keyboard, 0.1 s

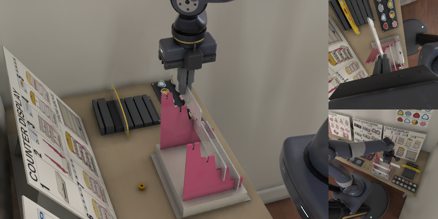R 60 580 761, 0 100 1, 95 0 31, 2. Base. Camera 788, 2 65 76, 100 -3 0

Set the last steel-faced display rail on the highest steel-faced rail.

> d5 f1 s18 x2
